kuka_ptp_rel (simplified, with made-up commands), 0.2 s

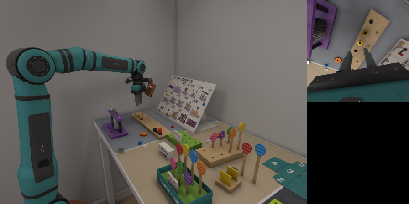R joints -5 2 99 0 78 75, 678 52 938, 0 0 -100, 94 34 0, 35. Base. Camera -48 -721 1281, 71 63 -31, 66 -75 -4

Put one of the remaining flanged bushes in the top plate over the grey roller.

PTP_REL {A1 0.15, A2 0.90, A3 2.00, A4 0.10, A5 -3.07, A6 -3.08}
